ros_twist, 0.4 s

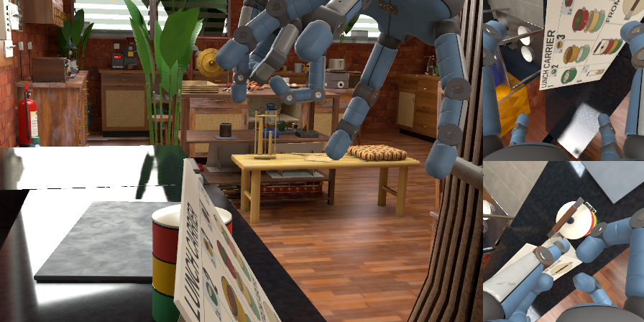R 481 393 339, 54 4 -84, -84 -6 -54, 14, tips 0 0 179, 34 0 132, 0 34 132, -34 0 132. L 413 703 355, 54 29 -79, -27 -83 -49, 195, tips 0 110 179, 110 0 179, 0 -110 179, -110 0 179. Camera 509 1239 404, -3 -98 -19, -100 3 2

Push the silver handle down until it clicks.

right_twist: {linear: {x: -0.012, y: -0.001, z: 0.007}, angular: {x: 0.00, y: 0.00, z: 0.00}}
right_gripper: {position: 0.014}
right_thumb: {thumb_x: 0.000, thumb_y: 0.000, thumb_z: 0.000}
right_index: {index_x: 0.000, index_y: 0.000, index_z: 0.000}
right_middle: {middle_x: 0.000, middle_y: 0.000, middle_z: 0.000}
right_ring: {ring_x: 0.000, ring_y: 0.000, ring_z: 0.000}
left_twist: {linear: {x: 0.001, y: 0.000, z: 0.000}, angular: {x: 0.00, y: 0.00, z: 0.00}}
left_gripper: {position: 0.195}
left_thumb: {thumb_x: 0.000, thumb_y: 0.000, thumb_z: 0.000}
left_index: {index_x: 0.000, index_y: 0.000, index_z: 0.000}
left_middle: {middle_x: 0.000, middle_y: 0.000, middle_z: 0.000}
left_ring: {ring_x: 0.000, ring_y: 0.000, ring_z: 0.000}
